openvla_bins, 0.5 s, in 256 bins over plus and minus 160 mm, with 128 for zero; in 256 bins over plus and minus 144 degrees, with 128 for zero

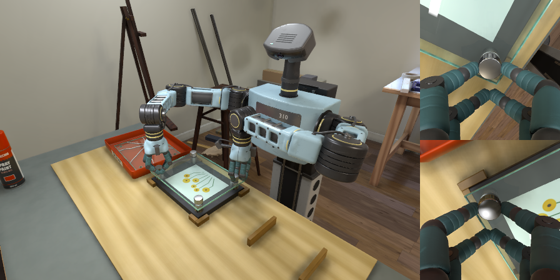R -188 109 938, 2 88 47, 96 -15 24, 21, tips 18 -19 131, 19 18 131, -19 6 127, -19 -5 127. L 105 127 888, 1 88 47, 36 -44 82, 21, tips 19 19 130, 19 -19 131, -19 -6 126, -19 5 126. Base. Camera 613, -2 -88 -47

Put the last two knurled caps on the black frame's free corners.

115 125 134 129 176 153 15 128 128 128 128 128 128 128 128 128 128 128 128 114 132 123 129 176 153 16 128 128 128 128 128 128 128 128 128 128 128 128 128 128 128
